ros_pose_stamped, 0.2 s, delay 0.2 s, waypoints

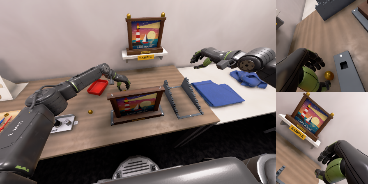R 507 -398 276, 49 10 -87, 85 17 50, 20, tips 15 29 125, 21 65 126, 4 65 126, -12 65 122, -28 66 109. L 606 15 45, 0 0 -100, -30 96 0, 38, tips 15 -20 125, 21 -73 126, 4 -73 125, -13 -74 122, -27 -76 109. Base. Camera 101 -15 553, 66 -10 -74, -15 -99 0
right_pose: {position: {x: 0.5075, y: -0.3984, z: 0.2764}, orientation: {x: 0.612, y: 0.747, z: 0.202, w: 0.161}}
right_gripper: {position: 0.0202}
right_thumb: {thumb_x: 0.0148, thumb_y: 0.0295, thumb_z: 0.1245}
right_index: {index_x: 0.0214, index_y: 0.0647, index_z: 0.1260}
right_middle: {middle_x: 0.0043, middle_y: 0.0646, middle_z: 0.1256}
right_ring: {ring_x: -0.0123, ring_y: 0.0649, ring_z: 0.1216}
right_little: {little_x: -0.0278, little_y: 0.0662, little_z: 0.1087}
left_pose: {position: {x: 0.6065, y: 0.0151, z: 0.0447}, orientation: {x: -0.150, y: 0.989, z: 0.001, w: 0.001}}
left_gripper: {position: 0.0382}
left_thumb: {thumb_x: 0.0151, thumb_y: -0.0199, thumb_z: 0.1246}
left_index: {index_x: 0.0208, index_y: -0.0732, index_z: 0.1256}
left_middle: {middle_x: 0.0036, middle_y: -0.0730, middle_z: 0.1253}
left_ring: {ring_x: -0.0128, ring_y: -0.0740, ring_z: 0.1217}
left_little: {little_x: -0.0273, little_y: -0.0756, little_z: 0.1092}
base: {forward: 0.0000, left: 0.0000, turn_left: 0.000}

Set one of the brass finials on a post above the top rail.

right_pose: {position: {x: 0.5078, y: -0.3982, z: 0.2762}, orientation: {x: 0.612, y: 0.747, z: 0.201, w: 0.162}}
right_gripper: {position: 0.0210}
right_thumb: {thumb_x: 0.0151, thumb_y: 0.0292, thumb_z: 0.1245}
right_index: {index_x: 0.0214, index_y: 0.0649, index_z: 0.1260}
right_middle: {middle_x: 0.0044, middle_y: 0.0645, middle_z: 0.1257}
right_ring: {ring_x: -0.0123, ring_y: 0.0641, ring_z: 0.1217}
right_little: {little_x: -0.0278, little_y: 0.0663, little_z: 0.1086}
left_pose: {position: {x: 0.6074, y: 0.0148, z: 0.0173}, orientation: {x: -0.149, y: 0.989, z: 0.001, w: 0.001}}
left_gripper: {position: 0.0254}
left_thumb: {thumb_x: 0.0151, thumb_y: -0.0270, thumb_z: 0.1246}
left_index: {index_x: 0.0208, index_y: -0.0660, index_z: 0.1257}
left_middle: {middle_x: 0.0036, middle_y: -0.0670, middle_z: 0.1253}
left_ring: {ring_x: -0.0128, ring_y: -0.0681, ring_z: 0.1217}
left_little: {little_x: -0.0273, little_y: -0.0697, little_z: 0.1093}
base: {forward: -0.0002, left: 0.0000, turn_left: 0.000}
